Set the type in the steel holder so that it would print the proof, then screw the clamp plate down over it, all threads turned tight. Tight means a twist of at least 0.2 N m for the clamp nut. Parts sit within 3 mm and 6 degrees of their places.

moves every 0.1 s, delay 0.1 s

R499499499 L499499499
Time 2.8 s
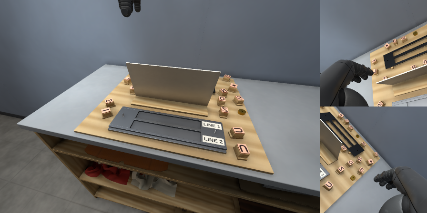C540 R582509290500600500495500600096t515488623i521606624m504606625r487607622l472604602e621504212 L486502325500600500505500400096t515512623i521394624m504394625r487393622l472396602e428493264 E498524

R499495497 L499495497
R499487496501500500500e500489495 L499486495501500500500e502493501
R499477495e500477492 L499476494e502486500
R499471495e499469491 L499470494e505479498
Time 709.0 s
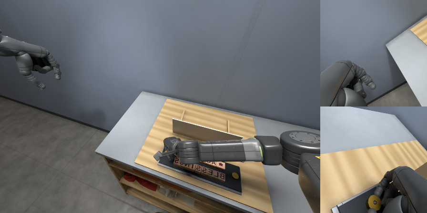C543 R508650327490599497474500596011t517529606i517564607m506544571r490540563l479539557e596581293 L412554337500600500472500404025t515481624i515425626m507457574r490460566l478460559e367542257 E507542

R501499498500516500500m500500497r500500497l501501498e490508503
R501499498501524500500t503518492i504481490m500500497r500500497l501501498
R501500498501527500500t503519491i503480489m500500497r500500497l500500498
R502500498500527500500t505519490i503480488m500500497l500500498
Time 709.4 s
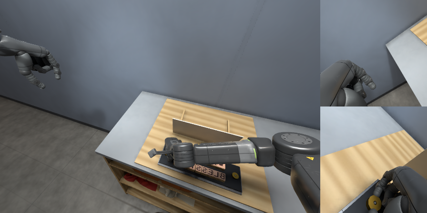C543 R508650327489599500497500600010t514529606i518564608m506544568r490540560l479540554e593584293 L412554337500600500472500404025t515481624i515425626m507457574r490460566l478460559e367542257 E507542

R502500498500528500500m500500497r500501497l500500498e476515503
R502500498500528500500t507519490m500500497l500501498
R502500498500529500500
R502500498500523500500
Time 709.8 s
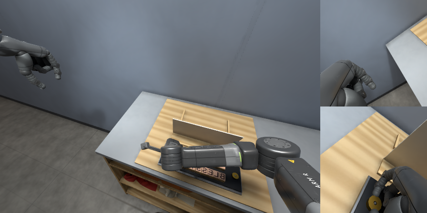C543 R508650327490599504535500594009t513530606i520564608m506544564r490541557l479541552e584591294 L412554337500600500472500404025t515481624i515425626m507457574r490460566l478460559e367542257 E507542

R502500498t509519490i502480487m500501499r499501499l500501499
hold
R502500498499502500500
Rr500502499
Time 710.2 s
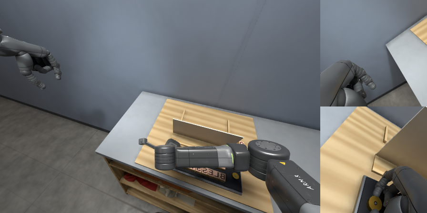C543 R508650327490599506548500588009t512530606i519564609m506545563r490542556l478542551e580594294 L412554337500600500472500404025t515481624i515425626m507457574r490460566l478460559e367542257 E507542

hold
Rt508515493i502484491r500501500 Lt500503500i500498500
Rt503505498i501494498r500499500 Lt500508500i500493500
Rt500499500i501500500 Lt500513500i500487500
Ri501501500r500499500 Lt500516500i500484500
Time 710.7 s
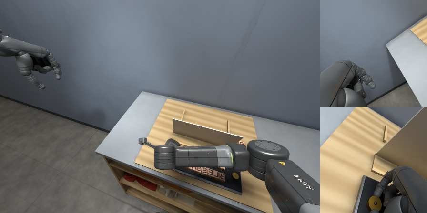C543 R508650327491599505549500587010t512530606i518564609m506545563r490542556l478542551e579595294 L412554337500600500472500404032t515486624i515420626m507457574r490460566l478460559e367542257 E507542

Rt499498500i500502500 Lt500518500i500483500
R501500499500500500500t499497501i499502500 Lt500518499i500484498
Rt500494500i499506499m500499502r500499502l500499501 Lt500513498i500489497
Rt503496500i499505499m500499506r500499504
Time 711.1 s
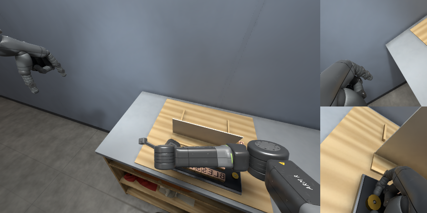C543 R508650327491599505549500587013t512528607i518567609m506545563r490542556l478542551e579595294 L412554337500600500472500404063t515506624i515399625m507457574r490460566l478460559e367542257 E507542

Rt504498499i499503499m500498507l501498505
Ri499500500m500499507r500499506l501499504
Rt502500500m500500505
Ri500499500m500501504r500500504l501498503
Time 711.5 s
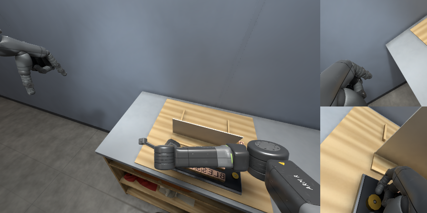C543 R508651327491599505549500587018t515524606i517571608m506543571r490540562l479540555e579595294 L412554337500600500472500404070t515512623i515399625m507457574r490460566l478460559e367542257 E507542

R501498500t501499500i500501499r500500502l501499503
R501493500i500501500r500500502e499494504
R501487499t500497500i499503500
R501481499i500502500l500500501
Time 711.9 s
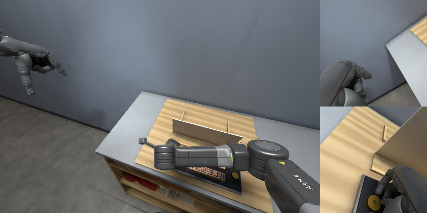C543 R508649327491599505549500587020t516523606i517571608m506544574r490540565l479539558e579593295 L412554337500600500472500404070t515513623i515399625m507457574r490460566l478460559e367542257 E507542

R502477499t500497500i500502500l500500501
R507473497t500496500i500503500
R515472494500500499500t500497500
R527476489499500498500t499495502i499505501e523486498
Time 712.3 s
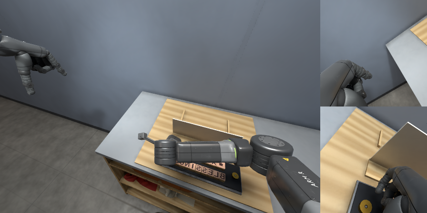C543 R509641326491599505549500587025t516519606i517574608m506544574r490540566l479539559e580590296 L412554337500600500472500404070t515513623i515399625m507457574r490460566l478460559e367542257 E507542

R538482485t499498501i499503500e533486492
R547489482499500499500t499496503i499504503e542489484
R552493481499500499500t499497504i499503504e547490477
R554495480499500499500t500497503e549489471
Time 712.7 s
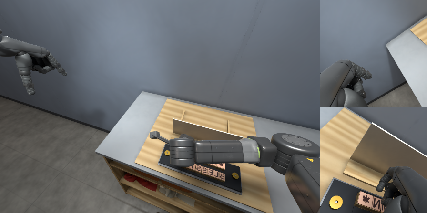C543 R526633320493600504549500587033t515514609i515580610m506544574r490540566l479539559e599584290 L412554337500600500472500404070t515513623i515399625m507457574r490460566l478460559e367542257 E507542

R555497480499500498500t500498503i500502503e550486466
R556499481e549483460
R555498482499500498500t500498502i500502502
R556498482t500499502
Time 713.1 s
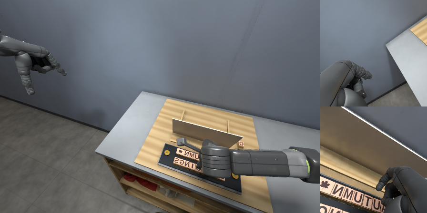C543 R546632314495600504549500587037t515512612i515582614m506544574r490540566l479539559e614579279 L412554337500600500472500404070t515513623i515399625m507457574r490460566l478460559e367542257 E507542

R556498482499500499500t500498503i500502503
R556498484499500499500t500497505i500503505
R555496485t500498503i500502504
R555493487499500498500t500496506i500504508
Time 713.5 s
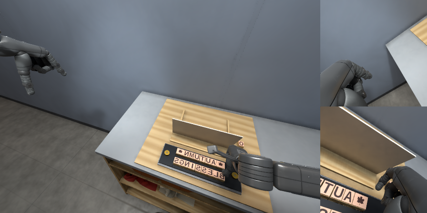C543 R568631307496600502549500587041t515509616i515586617m506544574r490540566l479539559e631571256 L412554337500600500472500404070t515513623i515399625m507457574r490460566l478460559e366542257 E507542

R553491489t500498505i500501503
R549487493t498494505i500505504
R544484497500500499500t500498503i500501502
R534482500499500498500t501494502i500506502
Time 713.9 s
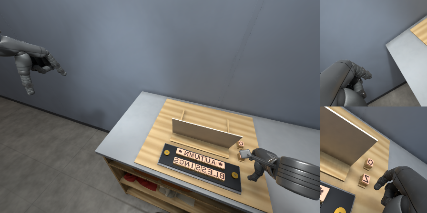C543 R590628302498600501549500587047t515504623i515590624m506544574r490540566l479539559e638560231 L412554337500600500472500404070t515513623i515399625m507457574r490460566l478460559e366542257 E507542

R523484501t503489500i501509500
R511490501t500486499i501513498
R504496501
hold
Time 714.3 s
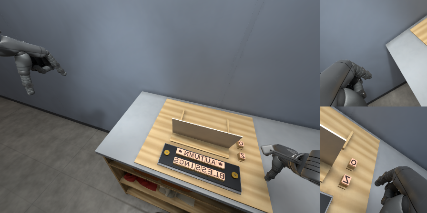C543 R600622302500600500549500587068t516490624i515603624m506544574r490540566l479539559e638555221 L412553337500600500472500404070t515513623i515399625m507457574r490460566l478460559e366542257 E507542

hold
hold
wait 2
R499501501
hold
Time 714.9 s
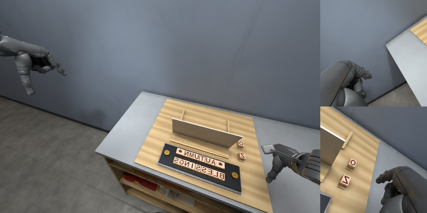C543 R600622303500600500549500587071t515488623i515605624m506544574r490540566l479539559e638555221 L412553337500600500472500404070t515513623i515399625m507457574r490460566l478460559e366542257 E507542

R500500501
hold
hold
hold
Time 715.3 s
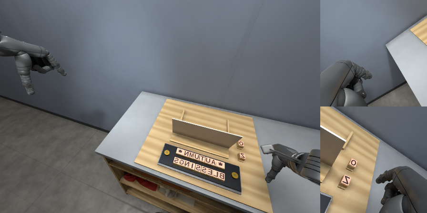C543 R600622303500600500549500587071t515488623i515605624m506544574r490540566l479539559e638555221 L412553337500600500472500404070t515513623i515399625m507457574r490460566l478460559e366542257 E507542

hold
hold
hold
hold
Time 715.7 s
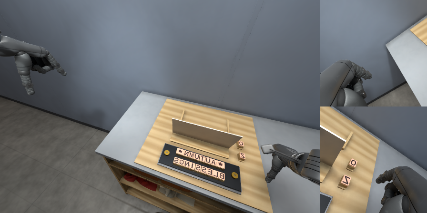C543 R600622303500600500549500587071t515488623i515605624m506544574r490540566l479539559e638555221 L412553337500600500472500404070t515513623i515399625m507457574r490460566l478460559e366542257 E507542

hold
hold
hold
hold
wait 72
done
